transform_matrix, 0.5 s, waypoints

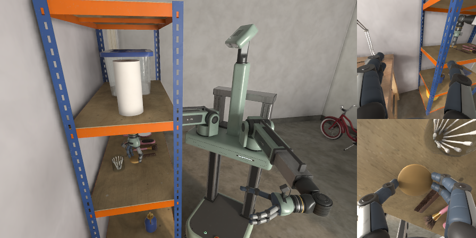R 528 -414 63, 1 -1 -100, -9 -100 1, 66, tips 0 -45 145, 12 37 147, -12 38 146. L 621 283 182, 48 -88 -7, -88 -48 -4, 126, tips 0 75 145, 12 -74 147, -12 -74 147. Camera 1206 369 733, -77 -52 -38, -56 83 0
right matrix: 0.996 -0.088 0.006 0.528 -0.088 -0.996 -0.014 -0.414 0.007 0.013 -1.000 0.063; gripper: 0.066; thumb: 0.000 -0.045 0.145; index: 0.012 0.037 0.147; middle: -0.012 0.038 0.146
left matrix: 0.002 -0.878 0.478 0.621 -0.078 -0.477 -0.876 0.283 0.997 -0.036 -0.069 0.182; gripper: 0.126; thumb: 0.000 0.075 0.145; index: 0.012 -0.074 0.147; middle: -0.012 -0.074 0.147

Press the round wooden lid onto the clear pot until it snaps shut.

right matrix: 0.996 -0.089 0.001 0.586 -0.089 -0.996 -0.022 -0.470 0.003 0.021 -1.000 0.114; gripper: 0.051; thumb: 0.000 -0.018 0.141; index: 0.012 0.015 0.143; middle: -0.012 0.018 0.143
left matrix: 0.002 -0.878 0.478 0.621 -0.078 -0.477 -0.876 0.283 0.997 -0.036 -0.070 0.182
